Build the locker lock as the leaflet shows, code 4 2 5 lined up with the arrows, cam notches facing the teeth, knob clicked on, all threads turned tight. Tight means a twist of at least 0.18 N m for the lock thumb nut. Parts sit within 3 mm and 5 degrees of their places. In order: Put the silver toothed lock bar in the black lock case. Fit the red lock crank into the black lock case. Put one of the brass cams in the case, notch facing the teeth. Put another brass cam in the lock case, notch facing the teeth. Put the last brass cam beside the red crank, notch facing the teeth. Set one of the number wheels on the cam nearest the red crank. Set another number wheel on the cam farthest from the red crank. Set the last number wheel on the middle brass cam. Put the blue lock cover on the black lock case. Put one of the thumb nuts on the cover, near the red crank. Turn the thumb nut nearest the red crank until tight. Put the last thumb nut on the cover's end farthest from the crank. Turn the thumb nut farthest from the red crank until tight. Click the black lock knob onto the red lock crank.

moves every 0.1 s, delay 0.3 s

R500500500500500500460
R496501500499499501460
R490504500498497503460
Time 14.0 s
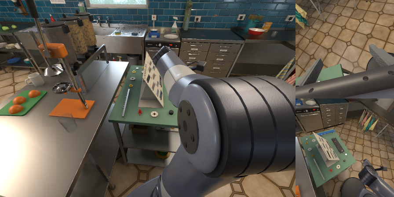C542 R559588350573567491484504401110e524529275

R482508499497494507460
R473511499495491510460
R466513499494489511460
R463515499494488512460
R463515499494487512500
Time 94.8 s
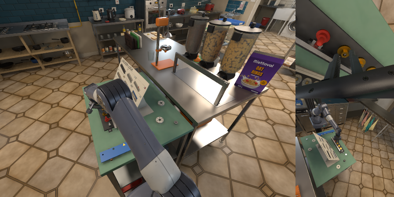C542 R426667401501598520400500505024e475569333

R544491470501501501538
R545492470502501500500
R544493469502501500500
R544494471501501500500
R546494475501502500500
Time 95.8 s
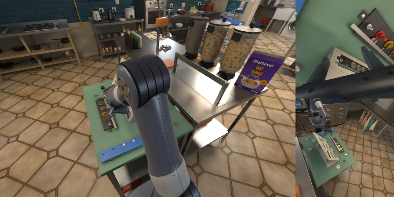C542 R465650377500597524400498509076e501539310

R553496510502501500500
R553496509
R552496509
R552497510501501499500
R549498517502500499500
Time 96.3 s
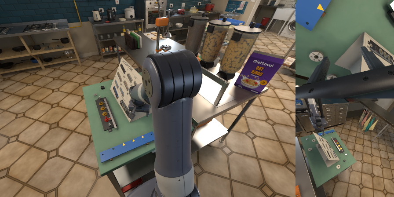C542 R493648380500596527401497510076e514535306

R543500525
R531505537501498499500
R518508546502496499500
R510510550502495498500
R507510550501495498500
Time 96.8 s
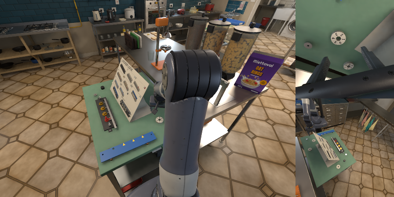C542 R518647387500596529401497510076e523535309

R506509547501496498500
R506508543501496499500
R504506530501497499500
R502503519
R500500509
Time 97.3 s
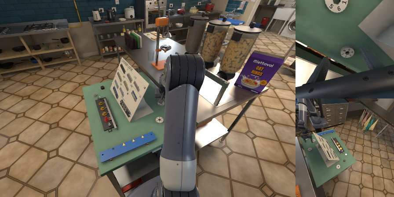C542 R526652415500595530400499501076e526547329

R500500502501500500500
R500499499
hold
hold
hold
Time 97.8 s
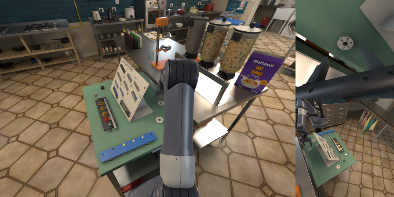C542 R527654425500595531400500499076e526552336

hold
R499499499
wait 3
R500506502
R500513505500499500500
R499522509
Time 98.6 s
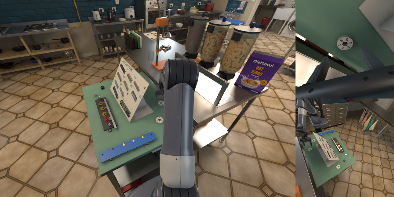C542 R527654425500595531400500499076e526552336

R499527511
R499525509
R500521505500499500500
R500515502
R500511500
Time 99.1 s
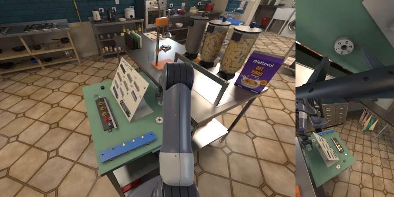C542 R527664429500595531400500498076e526558342

R500506499
hold
hold
R501499499500500500460
R500499499500500500460
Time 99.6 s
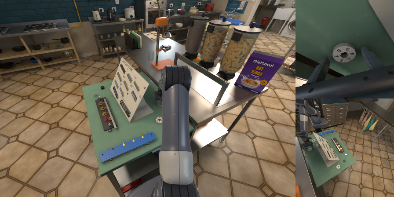C542 R526671430499595531400500497076e526563346

R500499499500500500460
R500499499500500500460
R501499499500500500460
R500499499500500500490
R500498499500500500490
R500490500501500500490
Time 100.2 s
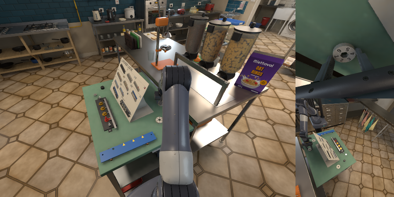C542 R527671430499595531400500497051e526563346

R500480500
R500467497
R499459493499498501500
R497471475498492501500
R494490457497486500500
